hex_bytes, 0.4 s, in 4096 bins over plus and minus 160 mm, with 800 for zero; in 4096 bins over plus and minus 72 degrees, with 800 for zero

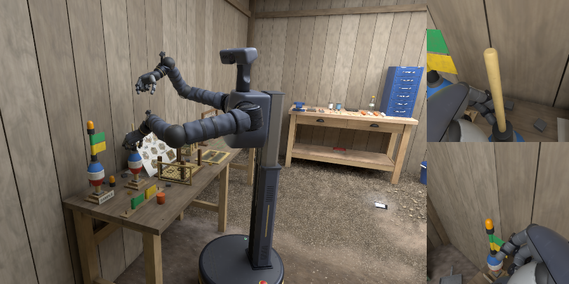R -341 133 1285, 4 77 -64, -100 0 -5, 33, tips 15 14 124, 15 79 125, 7 44 74, -10 40 66, -21 39 60. L -423 432 1308, -12 87 48, 97 -1 25, 38, tips 16 -20 124, 24 -73 126, 6 -74 125, -10 -40 66, -22 -39 59. Base. Camera 1428, 1 29 96, 100 -2 0

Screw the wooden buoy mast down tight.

800800800800800800A848008008008008008008008008008008008008008008008028137F99BC8095039AF800800800800800800800800800800800800800800800800800800
